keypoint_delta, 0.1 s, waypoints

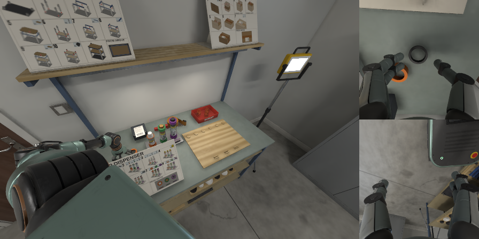R 241 1058 -224, 12 99 9, -79 4 61, 126, tips 0 -75 146, 12 74 147, -12 74 147. L -393 795 430, 0 100 0, -91 0 -42, 62, tips 0 40 146, 12 -39 147, -12 -39 147. Base. Head 35 43. Camera 1699, 0 69 73, 100 0 0

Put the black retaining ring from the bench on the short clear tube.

R500500501501499499501501499i500500500 L500504500504500502496500498t500500500i500500500m500500500 B499500500 E499500
